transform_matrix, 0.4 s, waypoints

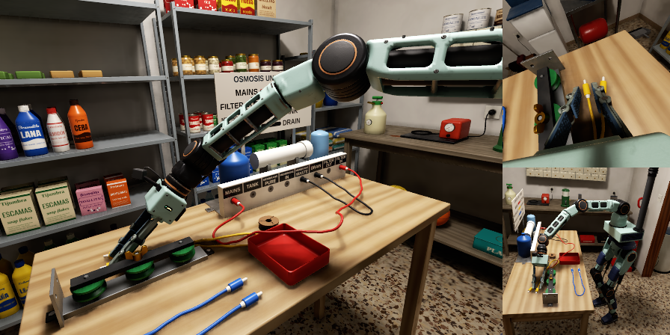R 744 344 29, 27 68 -68, 93 -38 -1, 27. Camera 182 513 379, 64 -70 -30, -75 -66 -4
matrix: 0.263 0.927 0.268 0.744 0.628 -0.376 0.682 0.344 0.733 -0.011 -0.680 0.029; gripper: 0.027

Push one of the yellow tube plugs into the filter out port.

matrix: 0.263 0.927 0.269 0.745 0.627 -0.376 0.682 0.347 0.733 -0.011 -0.680 0.020
